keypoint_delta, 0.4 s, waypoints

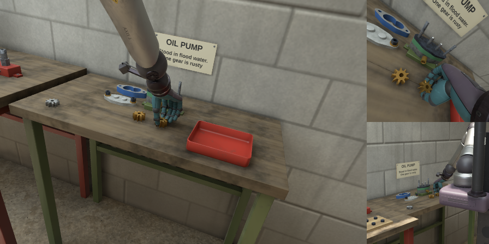R -22 367 680, 0 100 0, 42 0 91, 25, tips 15 26 124, 21 66 126, 4 66 125, -12 60 122, -27 62 109. Base. Camera 389, 7 47 88, 99 -14 0

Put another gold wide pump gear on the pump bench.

R500494500495500489504500509t500492500i500508500m500508500r500508500l500509500 B500500500
